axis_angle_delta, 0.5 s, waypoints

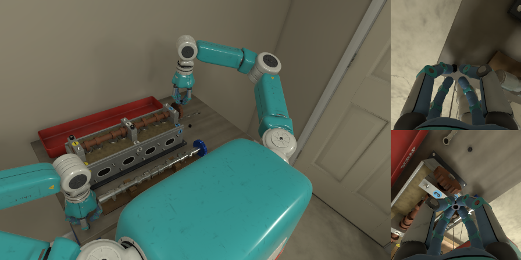R 464 -252 197, 0 0 -100, -100 2 0, 10, tips 0 -11 124, 11 0 123, 0 12 123, -12 0 123. L 307 221 37, 0 0 -100, 93 -36 0, 19, tips 0 17 123, 16 0 123, 0 -15 123, -15 0 123. Base. Camera -132 300 732, 52 -57 -64, -66 -74 12

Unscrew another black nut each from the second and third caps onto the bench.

right position: 0.0 -4.6 -2.2; rotation: 0.00 0.00 -1.00 44.6; gripper: 0.0; thumb: 0.0 0.7 -0.3; index: -0.5 0.0 -0.2; middle: -0.1 -0.7 -0.3; ring: 0.7 0.0 -0.4
left position: 6.4 -2.0 7.9; rotation: 0.01 0.01 -1.00 51.3; gripper: 2.2; thumb: 0.0 0.2 0.0; index: 0.3 0.0 0.0; middle: 0.0 -0.3 0.0; ring: -0.3 0.0 0.0
base: 0.0 0.0 0.0
